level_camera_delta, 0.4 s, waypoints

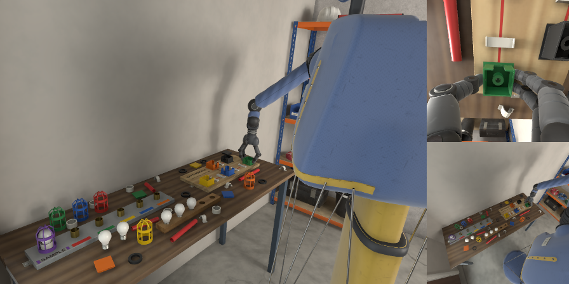R 271 698 1743, -1 100 1, -76 -2 65, 51, tips 0 -37 175, 15 37 177, -15 37 177. Base. Camera 744, 2 32 95, 100 -5 0

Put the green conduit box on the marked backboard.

R499496499501501500507t500496500i500504500m500504500 B500499500
